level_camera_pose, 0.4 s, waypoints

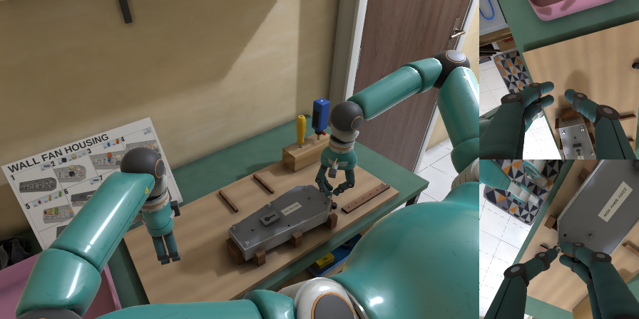R 215 608 638, -3 100 1, -92 -3 39, 2, tips 0 -11 145, 12 9 147, -12 7 146. L -197 561 427, 0 100 0, -25 0 97, 16, tips 0 17 146, 12 -16 147, -12 -15 146. Base. Camera 736, -5 60 80, 100 7 0
R554652410497600501408497539002t500500500i500500500m500500500 L451640357500600500475500597016t500500500i500500500m500500500 B500500500

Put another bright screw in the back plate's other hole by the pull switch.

R550654407497600501408497539001t500501500i500499500m500501500 L451640357500600500475500597017t500501501
